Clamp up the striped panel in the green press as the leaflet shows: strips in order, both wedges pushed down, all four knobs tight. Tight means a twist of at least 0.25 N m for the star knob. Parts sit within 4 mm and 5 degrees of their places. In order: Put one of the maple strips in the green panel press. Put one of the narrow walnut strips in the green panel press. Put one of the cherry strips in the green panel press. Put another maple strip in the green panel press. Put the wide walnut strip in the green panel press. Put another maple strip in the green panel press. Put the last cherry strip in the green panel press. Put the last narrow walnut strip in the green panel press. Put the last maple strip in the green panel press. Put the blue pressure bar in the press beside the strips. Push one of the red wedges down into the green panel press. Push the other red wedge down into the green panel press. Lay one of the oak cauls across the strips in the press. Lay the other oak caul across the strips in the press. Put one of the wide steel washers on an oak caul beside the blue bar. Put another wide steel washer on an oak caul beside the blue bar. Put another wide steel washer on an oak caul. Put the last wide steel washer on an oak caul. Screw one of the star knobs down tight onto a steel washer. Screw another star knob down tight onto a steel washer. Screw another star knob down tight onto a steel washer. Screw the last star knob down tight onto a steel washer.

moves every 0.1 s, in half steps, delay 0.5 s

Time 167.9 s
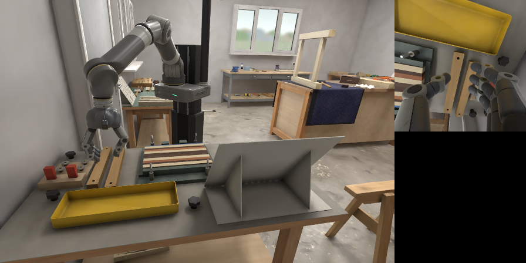C522 R410590413493600497406493468042t500466676i530531678m500531678r470532678e448481497

R504498502
hold
hold
R497500500
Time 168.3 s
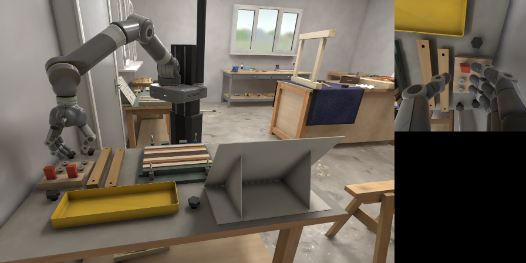C522 R385590416493600498403493479042t500466676i530531678m500531678r470532678e435481495

hold
hold
hold
R500530497 B500500500
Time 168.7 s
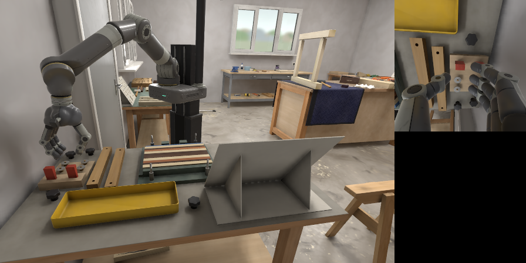C522 R384590416493600498402493480042t500466676i530531678m500531678r470532678e435481495

R502560493
R502566493501500499500
R502554496
R500542500
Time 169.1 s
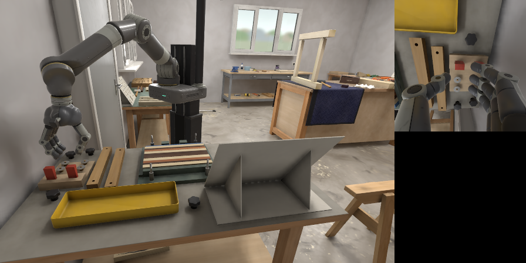C522 R383590416493600498402493480042t500466676i530531678m500531678r470532678e435481495

R500532500
R500516500
hold
hold
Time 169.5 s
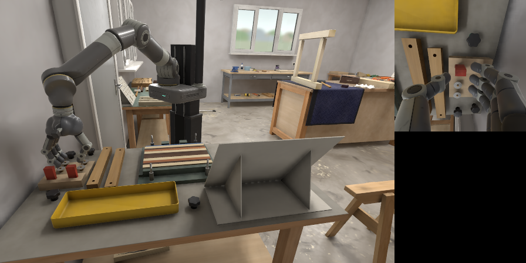C522 R384602415493600499402493480042t500466676i530531678m500531678r470532678e433489491

hold
hold
hold
Rt500508500i500494500m500491500r500492500
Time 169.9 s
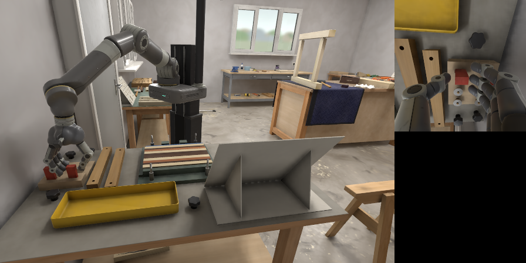C522 R384608415493600499402493480042t500466676i530531678m500531678r470532678e432491491

Rt500511500m500490500r500489500
Rt500505500i500494500m500495500r500495500
Rt500505500i500494500m500496500r500495500
Rt500504499i500498499m500496499r500498499
Rt500514495i500494498m500491497r500493498
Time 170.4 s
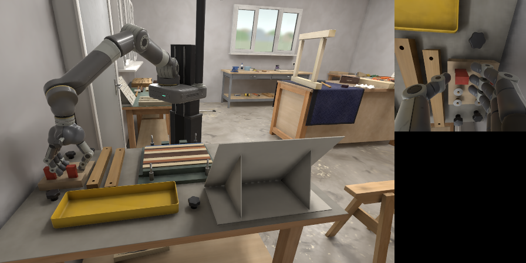C522 R384607415493600499402493480039t500468676i530530678m500530678r470530678e433491491

Rt500521491i500491496m500486495r500490496
Rt500519492i500492497r500492497
Rt500515495m500483495r500495499
R500500500t500510497i500499501
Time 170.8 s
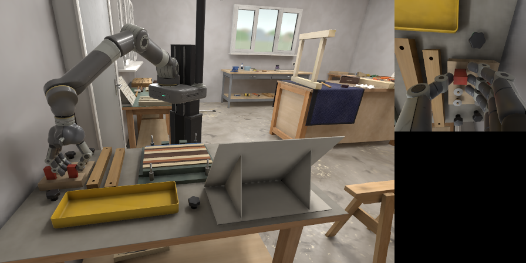C522 R384607415493600499402493480027t500474676i530523678m500524679r470522678e433491491

Rt500508498m500484496r500500501
Rt500506498i500502501m500485496r500502501
Rt500504499i500503501m500487497r500503502
R500486500t500501500i500504501m500488497r500505502
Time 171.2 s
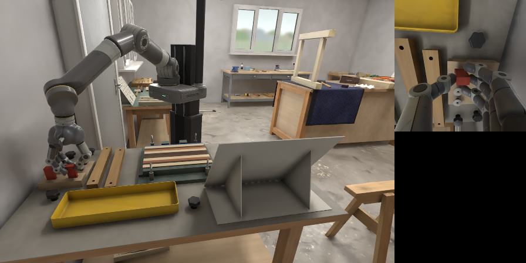C522 R384607415493600499402493480024t500481673i530515675m500528679r470513675e433491491

R500460500t500501500i500504501m500489497
R501440501t500501500i500504501m500491498r500504501
R504434504t500501500
R522448515
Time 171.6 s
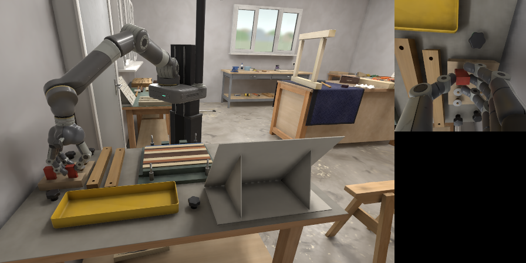C522 R384607415493600499402493480025t500479675i530516676m500528679r470514676e432491491

R544472531500500500500m500491497
R565488549t500503499
R580496560499500501500
R587498565t500505498m500493498
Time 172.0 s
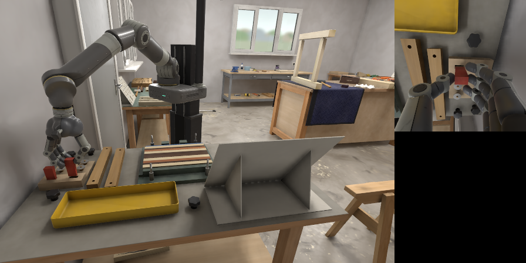C522 R384595416493600498402493480026t500476676i530521677m500525679r470519678e434484493

R591498566t500506498i500499500r500499500
R588498566m500492498
R588498566500502500500t500507498
R588498566
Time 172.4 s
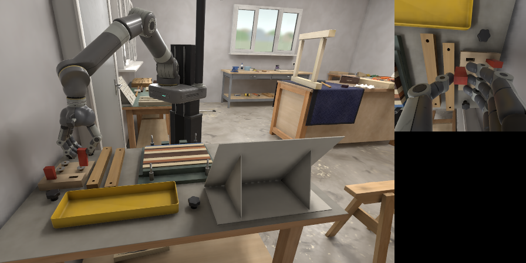C522 R397592425493600497402492480026t500475676i530521677m500524678r470519678e443470500

R590498568500500500500i500499500m500491498
R588498566t500506498m500492498
R590498568t500505499
R588500566500500500500t500504499
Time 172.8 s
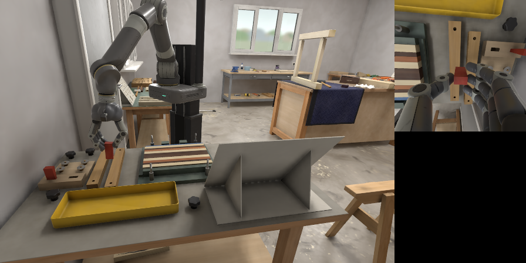C522 R420592442492600496402491481026t500476676i530520677m500524679r470518678e455458510

R588500566i500501500m500492498
R590498565t500503499m500493498r500501500
R590498565500500500500
R590500568t500502499i500501500
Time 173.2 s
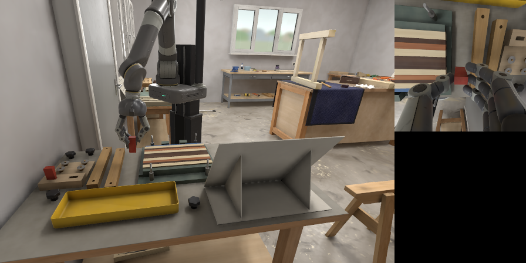C522 R440592457492600495402491481026t500476676i530520677m500525679r470518678e464449522

R590500568500502500500t500503499m500492498
R588498566t500504499
R588498566500500500500t500506498i500499500m500492497r500499499
R576498558t500507498
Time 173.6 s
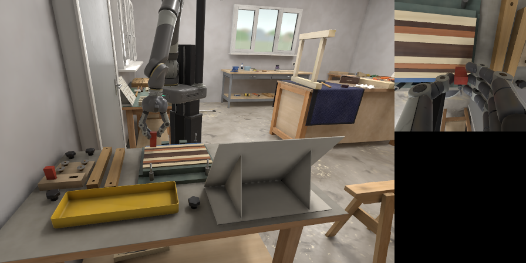C522 R460591472491599494402490481026t500475676i530520677m500525679r470519678e473443533

R557500543
R535500525t500507498i500499500m500491498r500499500
R518500514
R509500508499500499500
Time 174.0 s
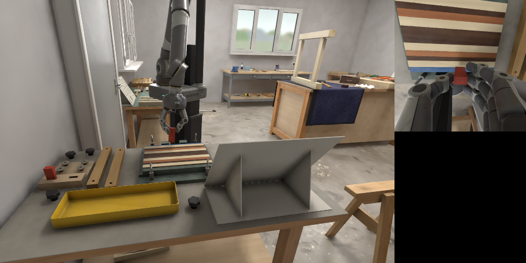C522 R478591485491599493402490482026t500475676i530521677m500524679r470519677e480440545

Rt500506498m500491497
Rt500505498m500492497r500501500
R499498499501500499500i500501500
Rt500504499m500492498
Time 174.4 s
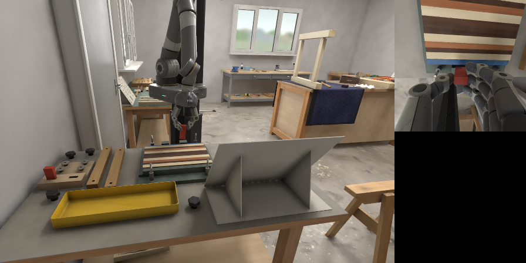C522 R487591492491599493402490482026t500476676i530519677m500524679r470517677e482439549

Rt500505499m500491497
Rt500506498i500499500m500490497r500499500
Rt500507498
hold
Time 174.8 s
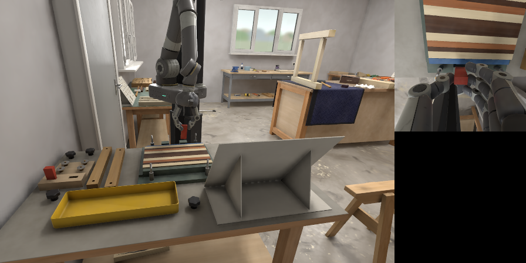C522 R487591493491599493402490482026t500476676i530519677m500525679r470518677e482439550

hold
Rt500506498m500492498
Rt500505498i500501500r500501500
R499508501500500497500t500505499
R494522500502498490500t500504499
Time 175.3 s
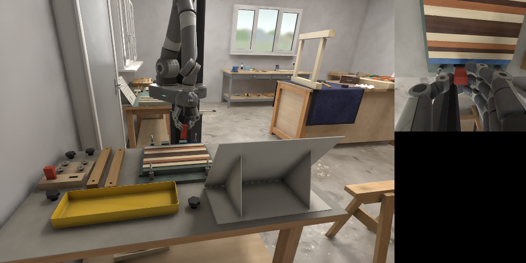C522 R487591493492599493402491482025t500476676i530519677m500524679r470517677e482439550

R492530500502498487500t500505499m500491497
R493528498
R499524501
R500522503499500499500
R499522501496500498500
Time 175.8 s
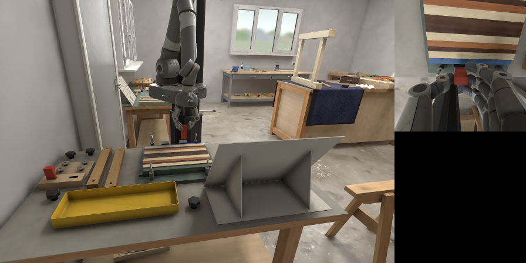C522 R487594493496600494402495481026t500476676i530520677m500525679r470518677e481440547

R497520500496500498500
R500516500
R501512499
R501508499
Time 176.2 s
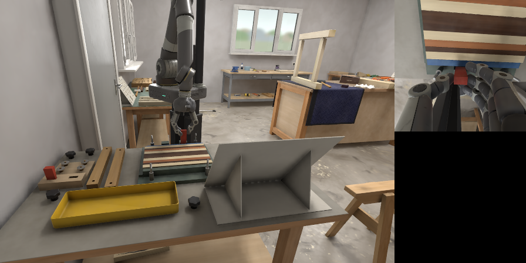C522 R486600493498600494402497481026t500475676i530520677m500524679r470518677e481442541

hold
hold
Rt500504499m500494498
Rt500501499m500498499
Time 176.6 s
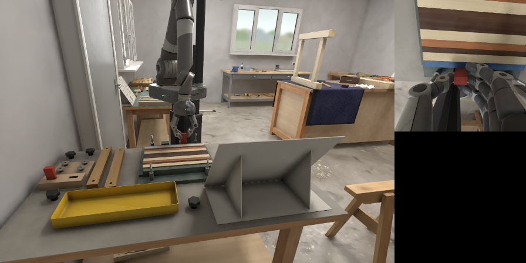C522 R486603492499600492402497481026t500475676i530520677m500524679r470518677e482444537

Rt500499500i500501500m500501500r500501500
Rt500498500i500502500m500502500r500502500
Rt500497500i500504500m500503500r500504500
Rt500496500i500505500m500504500r500505500
Rt500492500i500508501m500506500r500510501
Rt500494500i500507501m500504500r500509501
Ri500505501
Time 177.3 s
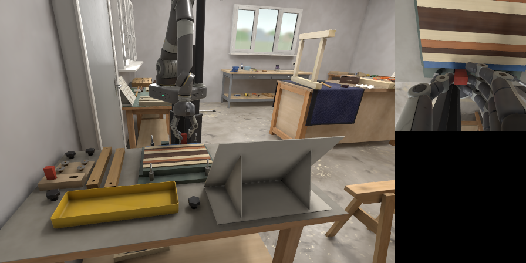C522 R486604492499600492402497481028t500474676i530520677m500526679r470519677e482444537

Ri500503500m500500499
R500498500r500502500
R493472495
R484444491
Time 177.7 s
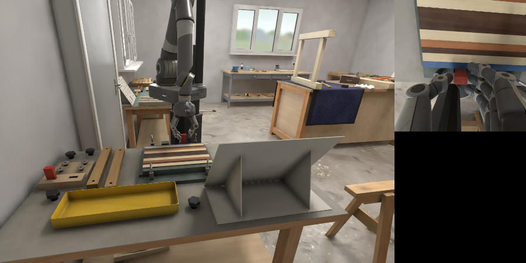C522 R486604492499600492402497481039t500469676i530527678m500531679r470526677e482444537

R459446475
R430466455501500501500
R414486440
R409498437501500501500e478512460
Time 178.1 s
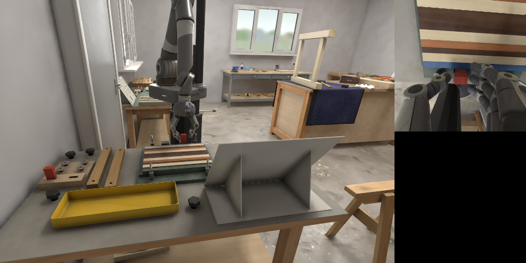C522 R486601492499600492402497481042t500466676i530531678m500531678r470531678e481443539

R406500439503500503500e479518455
R407500441e472518453
R407502438
R407502438500500503500
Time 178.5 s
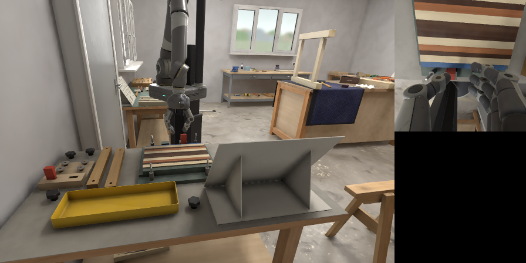C522 R475593485499600492402497480042t500466676i530531678m500531678r470531678e472440541

R406500439
R406500439501500501500
R406500439
R407502438500500503500
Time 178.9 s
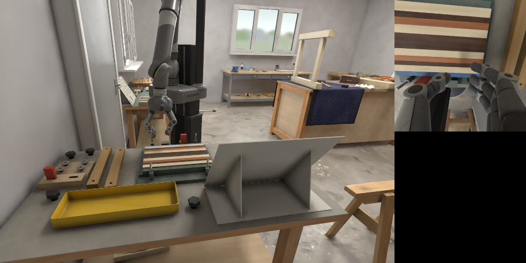C522 R451593469498600494402497480042t500466676i530531678m500531678r470531678e466444530

R407502438
R409500439500502503500
R407500438
R407500438500500503500
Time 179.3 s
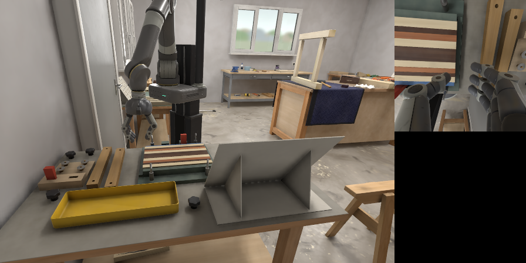C522 R433593457497600495402496480042t500466676i530531678m500531678r470531678e458450519

R409500439
R409502439501500501500
R406502439501500501500
R406502439500500503500
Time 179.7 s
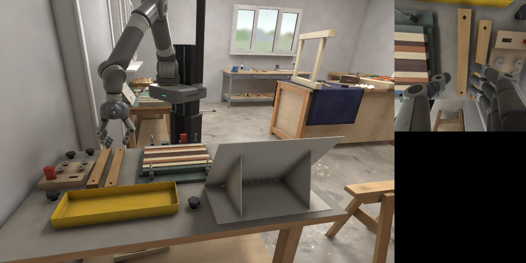C522 R412593443495600497402495481042t500466676i530531678m500531678r470531678e449460509

R410500441
R415500444500500503500
R429502453
R447502464
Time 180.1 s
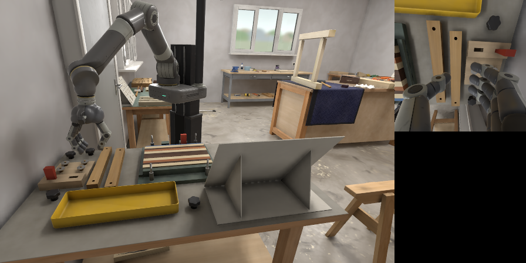C522 R391594429495600498402494480042t500466676i530531678m500531678r470531678e437473499

R467498478
R484498488
R492498494
R497500497
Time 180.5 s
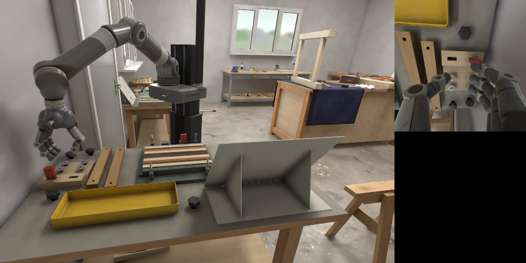C522 R370594415493600500402494480042t500466676i530531678m500531678r470532678e425491493

R499500499
hold
hold
R500522500
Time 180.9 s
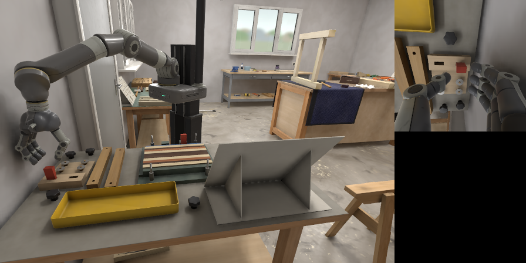C522 R365594411493600499402493480042t500466676i530531678m500531678r470532678e422497492

R500542500500498500500
R500550500
R500542500
R500534500
R500524500
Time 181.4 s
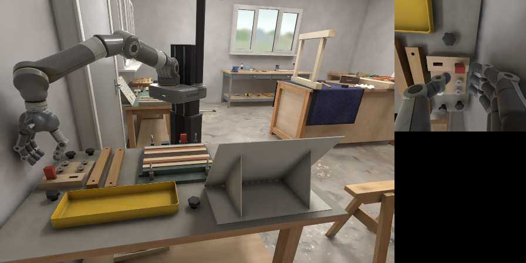C522 R365594411493600499402493480042t500466676i530531678m500532678r470532678e421498491

R500514500
hold
hold
hold
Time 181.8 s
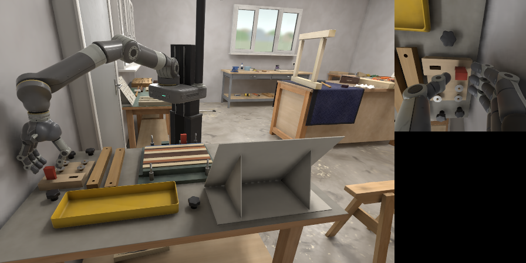C522 R365605411493600499402493480042t500466676i530531678m500531678r470532678e420503490

Rt500505499i500496500m500496500r500496500
Rt500506499i500490500m500490500r500490500
Rt500506500i500495500m500490500r500490500
Rt500505500i500495500m500495500r500496500
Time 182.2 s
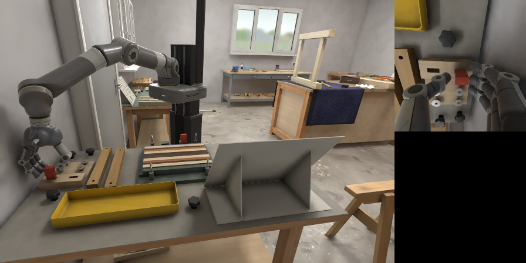C522 R365607411493600499402493480042t500466676i530531678m500531678r470532678e420504490

Rt500505500i500496500m500497500r500497500
Rt500504498i500498499m500497499
Rt500513495i500494498m500491497r500493498
Rt500521491i500490496m500486495r500490496
Rt500519493i500492497
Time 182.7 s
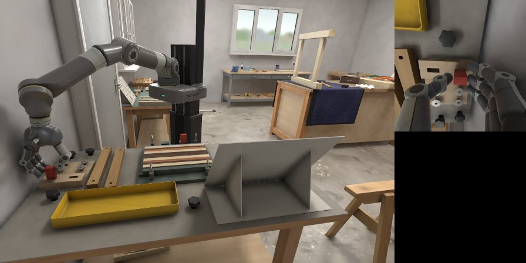C522 R365607411493600499402493480028t500472676i530525678m500523678r470523678e420504490

Ri500494499m500483495r500494499
Rt500512496i500498500m500480494r500498500
Rt500509498m500483496
Rt500506498i500502501m500484496r500502501
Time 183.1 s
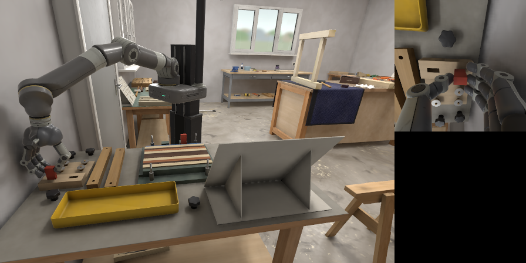C522 R365607411493600499402493480024t500477674i530517676m500525678r470516676e420504490

R501496501t500503500i500504502m500486497r500504502
R500472500t500502500i500505502m500488497r500504502
R501448501t500501500i500504501m500489497r500504501
R507446507t500501499i500504501m500491497r500504501
